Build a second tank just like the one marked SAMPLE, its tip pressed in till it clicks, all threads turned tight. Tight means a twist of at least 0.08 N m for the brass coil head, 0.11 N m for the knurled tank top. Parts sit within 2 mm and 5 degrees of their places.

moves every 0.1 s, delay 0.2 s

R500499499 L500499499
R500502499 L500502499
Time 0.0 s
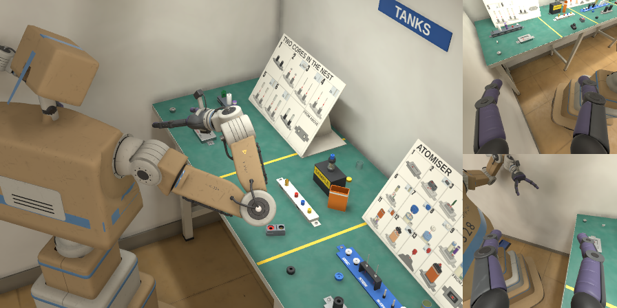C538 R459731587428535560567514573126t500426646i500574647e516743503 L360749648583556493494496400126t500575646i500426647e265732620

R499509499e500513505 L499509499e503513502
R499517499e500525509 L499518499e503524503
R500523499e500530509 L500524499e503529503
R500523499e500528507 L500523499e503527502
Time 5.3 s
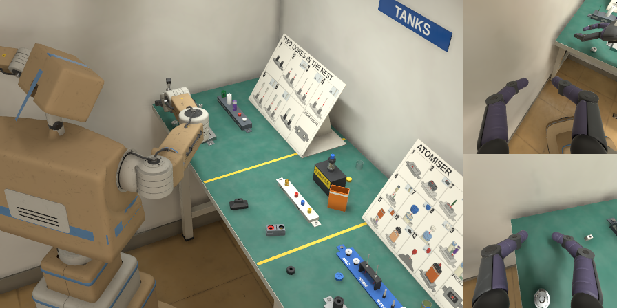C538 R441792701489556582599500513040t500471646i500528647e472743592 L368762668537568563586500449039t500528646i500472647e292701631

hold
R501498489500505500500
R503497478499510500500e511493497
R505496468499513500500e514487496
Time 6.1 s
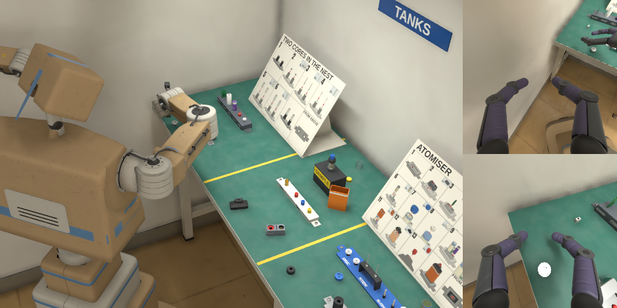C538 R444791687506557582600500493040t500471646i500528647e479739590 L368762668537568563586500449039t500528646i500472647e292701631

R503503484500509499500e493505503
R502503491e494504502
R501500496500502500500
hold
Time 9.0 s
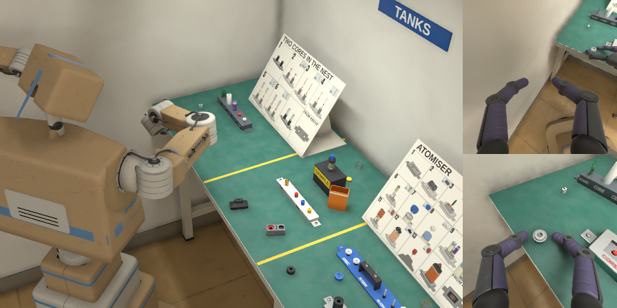C538 R445801679520556581597500476040t500472646i500528647e477745590 L368762668537568563586500449039t500528646i500472647e292701631

hold
R501499498
hold
hold
Rt500503500i500498500
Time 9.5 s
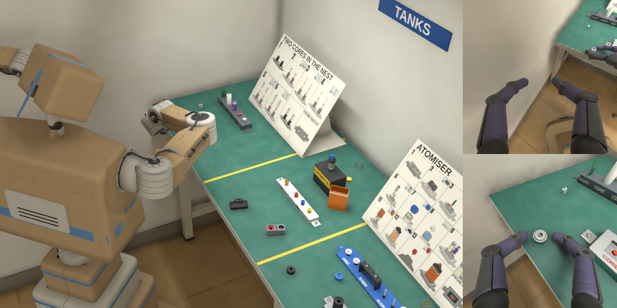C538 R445801679519556581597500476041t500471646i500528647e477745590 L368762668537568563586500449039t500528646i500472647e292701631

Rt500505500i500495500
hold
R501499499t500504499i500495499
Rt500508498i500491498
Rt500509497i500489497
Rt500509498i500489497
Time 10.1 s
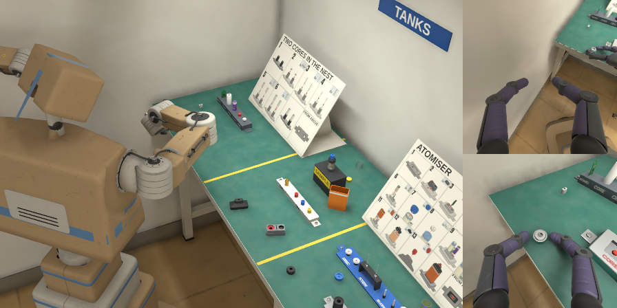C538 R445801679519556581597500476032t500475646i500524646e477745590 L368762668537568563586500449039t500528646i500472647e292701631

hold
Rt500504500i500496500
Rt500503500i500497500
Rt500504499i500496499
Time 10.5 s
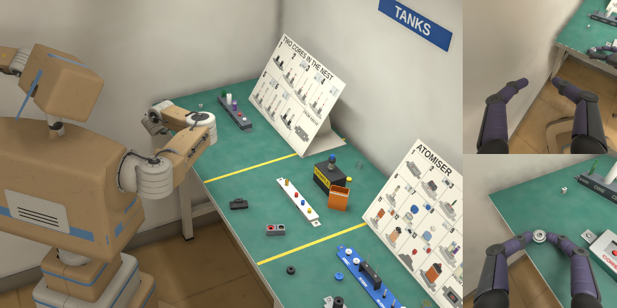C538 R445801679519556581597500476020t500481645i500517645e477745590 L368762668537568563586500449039t500528646i500472647e292701631

Ri500494498
Ri500493498
Rt500505499
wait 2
R501499499
hold
Ri500492497
Rt500506498i500491497
Rt500507498i500490497
R501496499t500508497i500488496
R500488499500498500500
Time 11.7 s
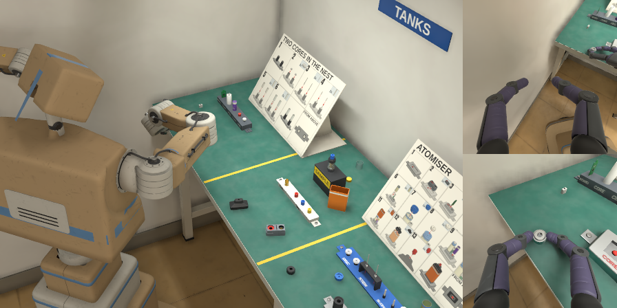C538 R445801679519556581597500477020t500481646i500518646e477745590 L368762668537568563586500449039t500528646i500472647e292701631

R495478496499494500500i500489496
R484469491498488500500t500505499i500493498
R473465485498485500500
R462468480499484500500t500506498i500491497
